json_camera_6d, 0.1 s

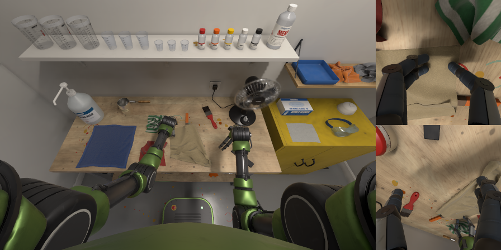R 249 86 906, -17 40 90, -56 71 -42, 126, tips 0 -75 146, 12 74 147, -12 74 147. L -111 48 1052, 0 53 85, -1 -85 53, 33, tips 0 26 145, 12 -24 146, -12 -25 147. Base. Head 0 58. Camera 1836, 0 -53 -85
{"right": {"position": [0.249, 0.086, 0.906], "rotation": [0.810, 0.577, -0.105, -0.561, 0.712, -0.422], "gripper": 0.126, "thumb": [0.000, -0.075, 0.146], "index": [0.012, 0.074, 0.147], "middle": [-0.012, 0.074, 0.147]}, "left": {"position": [-0.111, 0.048, 1.052], "rotation": [-1.000, 0.008, -0.003, -0.008, -0.848, 0.530], "gripper": 0.033, "thumb": [0.000, 0.026, 0.145], "index": [0.012, -0.024, 0.146], "middle": [-0.012, -0.025, 0.147]}, "base": [0.000, 0.000, 0.000], "head": [0.001, 1.013]}

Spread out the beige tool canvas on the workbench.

{"right": {"position": [0.249, 0.086, 0.906], "rotation": [0.810, 0.577, -0.105, -0.561, 0.712, -0.421], "gripper": 0.126, "thumb": [0.000, -0.075, 0.146], "index": [0.012, 0.074, 0.146], "middle": [-0.012, 0.074, 0.146]}, "left": {"position": [-0.111, 0.050, 1.054], "rotation": [-1.000, 0.008, -0.003, -0.008, -0.848, 0.530], "gripper": 0.034, "thumb": [0.000, 0.026, 0.145], "index": [0.012, -0.026, 0.147], "middle": [-0.012, -0.025, 0.147]}, "base": [0.000, 0.000, 0.000], "head": [0.000, 1.013]}
